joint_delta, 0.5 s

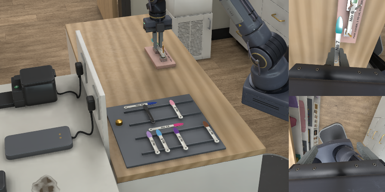R joints -30 -13 4 114 -16 90 53, 251 -169 281, 0 0 -100, -31 -95 0, 110. L joints -2 32 -8 83 -18 64 -30, 523 276 117, 0 0 -100, -54 -84 0, 11. Torso joints 494. Base. Camera -666 1672 1000, 57 -63 -53, -75 -66 -2

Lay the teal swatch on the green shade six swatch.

R500499500501500500500500 L441593514408505524571497 B500500500
